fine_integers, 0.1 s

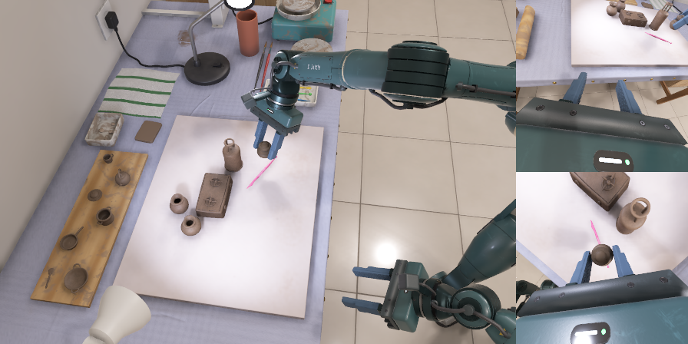R 429 -582 79, 41 7 -91, 15 -99 -1, 38. L 486 -215 66, 43 -75 -50, -87 -50 -1, 54. Camera 777 -41 854, -31 -51 -80, -82 58 -6
42870,-58203,7934,-30269,-2225,-6538,3773,48622,-21542,6560,20351,-11890,11861,5386

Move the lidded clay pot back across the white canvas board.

41064,-62926,7939,-30613,-537,-6584,3612,48637,-21536,6552,20356,-11888,11863,5386
